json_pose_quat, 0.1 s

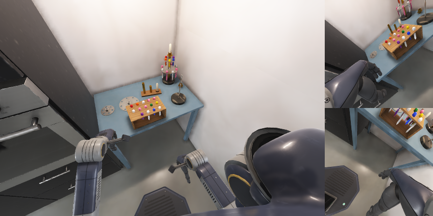R 214 -190 87, -42 1 -91, 91 0 -42, 96, tips 15 -12 123, 23 106 124, 6 106 125, -10 40 67, -21 39 60. L 421 119 249, 0 -1 -100, -100 0 0, 40, tips 15 -19 125, 24 -74 125, 6 -74 125, -10 -40 66, -21 -39 59. Base. Head -20 50. Camera 104 -25 823, 61 -22 -76, -33 -94 0
{"right": {"position": [0.214, -0.190, 0.087], "rotation": [0.157, -0.692, -0.688, 0.151], "gripper": 0.096, "thumb": [0.015, -0.012, 0.123], "index": [0.023, 0.106, 0.124], "middle": [0.006, 0.106, 0.125], "ring": [-0.010, 0.040, 0.067], "little": [-0.021, 0.039, 0.060]}, "left": {"position": [0.421, 0.119, 0.249], "rotation": [0.002, 0.707, -0.707, 0.005], "gripper": 0.040, "thumb": [0.015, -0.019, 0.125], "index": [0.024, -0.074, 0.125], "middle": [0.006, -0.074, 0.125], "ring": [-0.010, -0.040, 0.066], "little": [-0.021, -0.039, 0.059]}, "base": [0.000, 0.000, 0.000], "head": [-0.341, 0.868]}

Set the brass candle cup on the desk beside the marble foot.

{"right": {"position": [0.213, -0.188, 0.088], "rotation": [0.156, -0.692, -0.688, 0.150], "ring": [-0.010, 0.040, 0.066]}, "left": {"position": [0.419, 0.120, 0.249], "rotation": [0.002, 0.707, -0.707, 0.006], "thumb": [0.015, -0.019, 0.124]}, "base": [0.009, -0.009, 0.004]}
